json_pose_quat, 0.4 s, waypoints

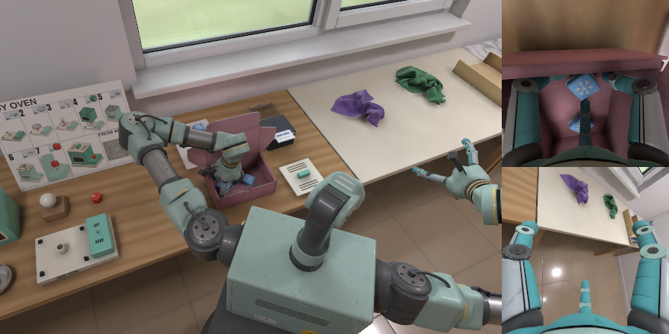R 435 -343 306, 86 11 -50, 25 -94 22, 142, tips 0 -82 147, 71 41 147, -71 41 147. L 378 296 24, 6 17 -98, 36 92 18, 64, tips 0 37 147, 37 -22 147, -35 -20 147. Base. Camera -281 64 975, 62 13 -77, 28 -96 6
{"right": {"position": [0.435, -0.343, 0.306], "rotation": [0.032, 0.850, 0.164, 0.499], "gripper": 0.142, "thumb": [0.000, -0.082, 0.147], "index": [0.071, 0.041, 0.147], "middle": [-0.071, 0.041, 0.147]}, "left": {"position": [0.378, 0.296, 0.024], "rotation": [0.015, 0.184, 0.979, 0.089], "gripper": 0.064, "thumb": [0.000, 0.037, 0.147], "index": [0.037, -0.022, 0.147], "middle": [-0.035, -0.020, 0.147]}, "base": [0.000, 0.000, 0.000]}

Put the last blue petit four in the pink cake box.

{"right": {"position": [0.435, -0.343, 0.307], "rotation": [0.033, 0.850, 0.165, 0.500]}, "left": {"position": [0.364, 0.302, 0.108], "rotation": [0.015, 0.185, 0.979, 0.082], "gripper": 0.058, "index": [0.032, -0.019, 0.147], "middle": [-0.032, -0.019, 0.147]}}
